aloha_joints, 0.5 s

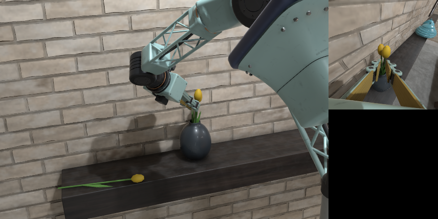R joints -31 25 97 -59 67 -62, 824 171 1358, 47 -63 -61, -82 -56 -6, 19. Torso joints 184. Camera -420 585 1839, 91 -22 -35, -26 -97 -5
[-0.545, 0.444, 1.691, -1.024, 1.164, -1.085, 0.11, 0.184]

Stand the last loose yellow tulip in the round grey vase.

[-0.563, 0.439, 1.693, -1.015, 1.176, -1.078, 0.13, 0.184]
